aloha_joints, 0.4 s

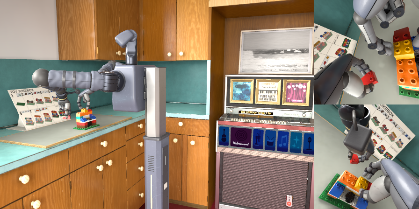R joints 106 16 -102 127 62 -88 114, 412 15 146, 2 1 -100, 100 2 2, 33, tips 15 23 124, 24 71 126, 7 71 125, -10 43 56, -22 42 51. L joints 97 42 -108 110 81 -40 15, 509 70 91, 0 0 -100, -55 83 0, 26, tips 15 -25 124, 24 -65 125, 6 -66 125, -9 -41 57, -21 -41 52. Torso joints 744. Base. Camera -809 1490 413, 42 -90 -13, -91 -42 -1
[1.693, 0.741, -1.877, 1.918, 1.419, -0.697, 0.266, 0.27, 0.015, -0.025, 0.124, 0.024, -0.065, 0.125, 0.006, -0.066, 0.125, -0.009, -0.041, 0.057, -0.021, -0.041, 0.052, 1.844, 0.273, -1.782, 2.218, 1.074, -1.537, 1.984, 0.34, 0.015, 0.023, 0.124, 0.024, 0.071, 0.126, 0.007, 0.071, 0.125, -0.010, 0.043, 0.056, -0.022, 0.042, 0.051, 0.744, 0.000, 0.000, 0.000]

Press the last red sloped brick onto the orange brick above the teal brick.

[1.780, 0.739, -1.861, 1.923, 1.522, -0.752, 0.240, 0.11, 0.018, -0.049, 0.117, 0.022, -0.051, 0.121, 0.005, -0.056, 0.121, -0.010, -0.042, 0.056, -0.021, -0.041, 0.051, 1.888, 0.489, -1.765, 2.257, 1.104, -1.477, 1.811, 0.45, 0.015, 0.017, 0.124, 0.024, 0.077, 0.125, 0.007, 0.077, 0.125, -0.010, 0.042, 0.062, -0.022, 0.040, 0.056, 0.744, 0.000, 0.000, 0.000]
